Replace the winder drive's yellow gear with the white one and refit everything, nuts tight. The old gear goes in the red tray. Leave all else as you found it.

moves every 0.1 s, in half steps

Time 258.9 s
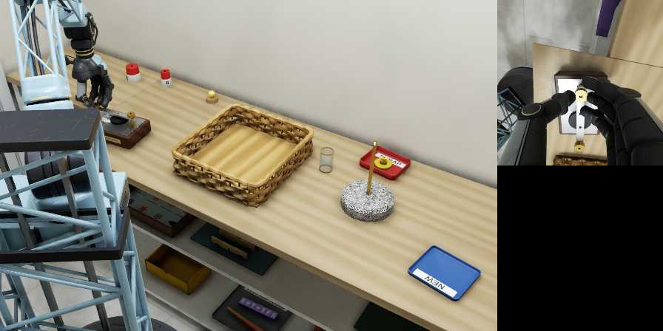C537 R363740668499600499552501586018t500480675i530511676m500522678r470512676e368592585

R500500504500554498500
R500500504502554498500
R502502504500554500500m500490497
R502500500500490500500
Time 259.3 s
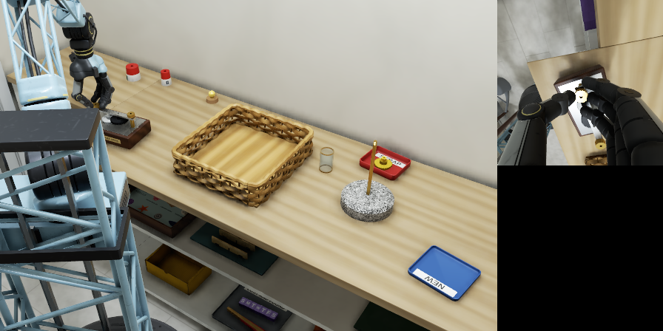C537 R363740668500600500576500565019t500480675i530511676m500522678r470512676e363593584

hold
hold
Rm500489496r500499500
hold
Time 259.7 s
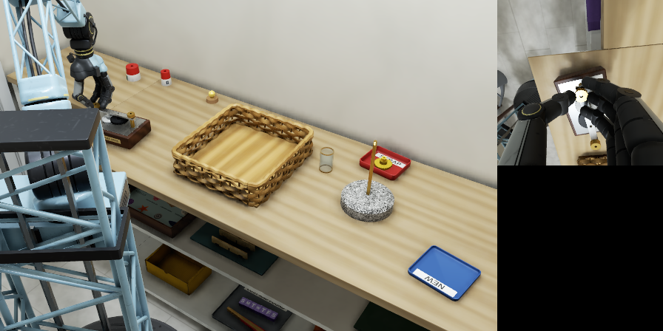C537 R363740668500600499569501572018t500481675i530511676m500522678r470512676e365592584

Rt500507498m500492498
Rt500502499m500498499r500501500
R500500502502498500500t500499500m500501500
Ri500501500r500502500
R500494500t500501500r500501500
R502478500t500501500r500501500
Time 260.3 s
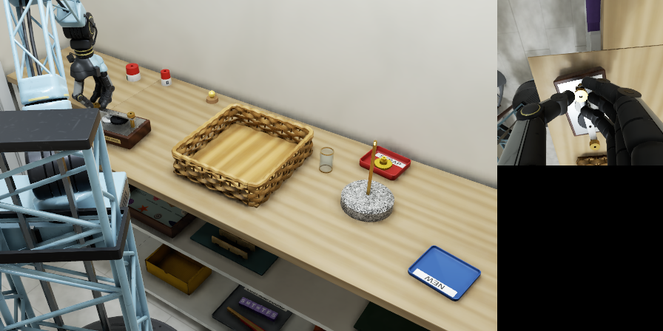C537 R363740668500600500569500572022t500478675i530511676m500524678r470512676e365592584

R502458498502502500500t500498500i500503500m500502500r500503500
R501438488512502501500t500494500i500509501m500506500r500509501
R502426474524500502500t500490500i500515502m500509500r500514502
R506422458532500505500t500487500i500517502m500511500r500517502e514434383
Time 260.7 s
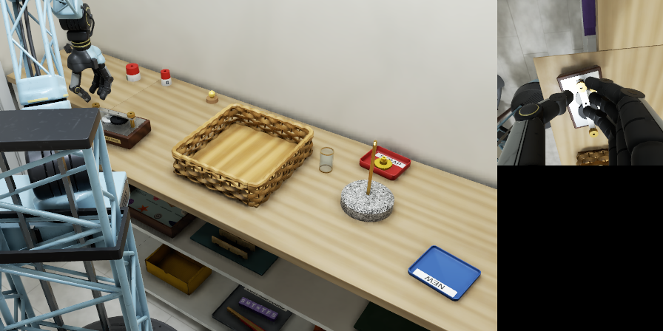C537 R363729666499600508569495572030t500475675i530519677m500528678r470520676e367585573

R509426449536500505500t500488500i500516501m500510499r500515501e513436373
R507434440534500505500i500511501m500506500e523442372
R510436437530500505500m500502500r500506500
R512442435524500504500m500499500
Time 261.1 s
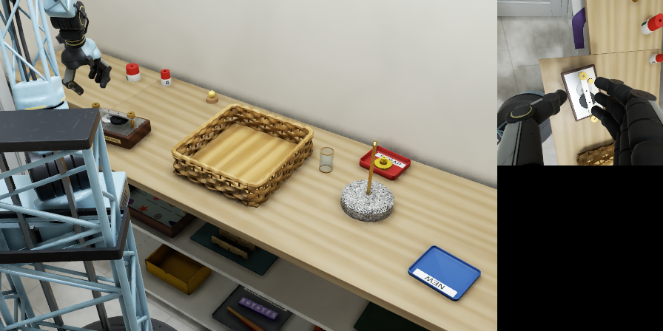C537 R365715655496595531570481569050t500464676i530534678m500537678r470534678e372573547

R509448439516500503500
R507460448508500501500
R507472464
R504488482500500500500
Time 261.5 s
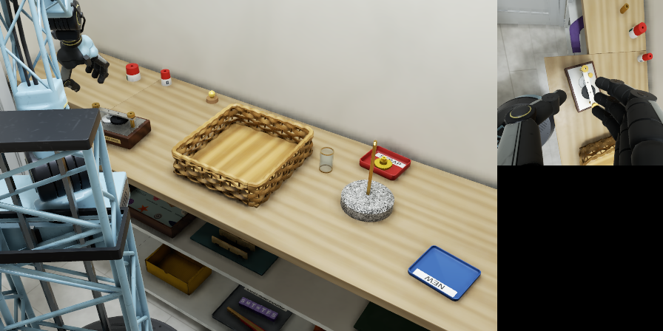C537 R367706645494592539570476567050t500463676i530535678m500536678r470535678e380568530

R501496494
hold
hold
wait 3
R498500500
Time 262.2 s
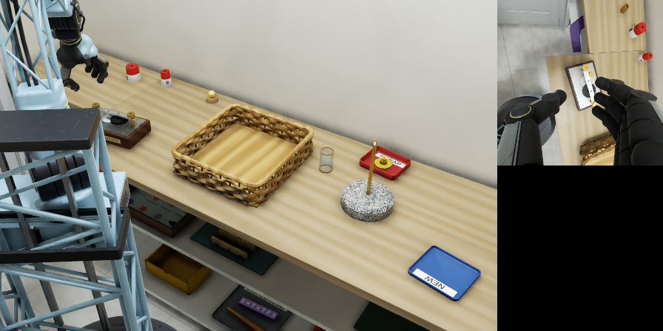C537 R367706644494592539570476567049t500463676i530535678m500536678r470535678e380568529

hold
hold
hold
hold
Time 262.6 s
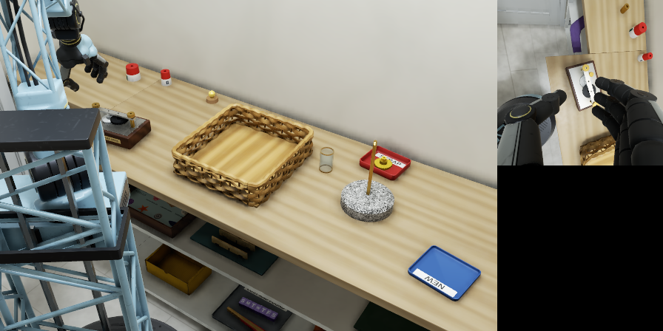C537 R366706644494592539570476567049t500463676i530535678m500536678r470535678e380568529

hold
hold
hold
hold
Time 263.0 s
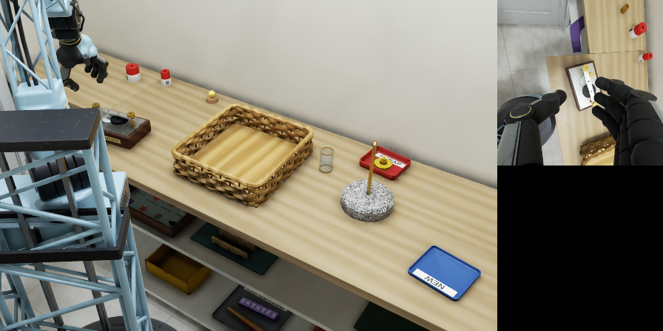C537 R366706644494592539570476567049t500463676i530535678m500536678r470535678e380568529

done
